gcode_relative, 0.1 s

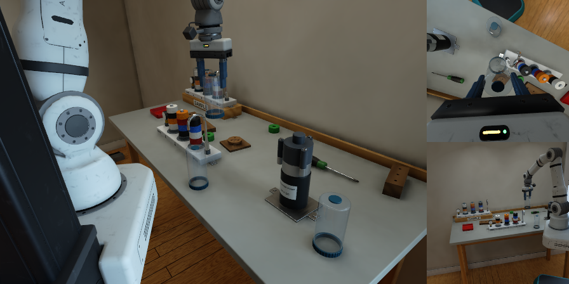R 364 -292 281, 0 0 -100, 54 84 0, 58. Base. Camera -412 -259 465, 90 -3 -44, -6 -100 -6

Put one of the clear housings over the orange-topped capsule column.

G91 G1 X18.4 Y11.8 Z3.1 A0.1 B0.5 C1.2 S52.7
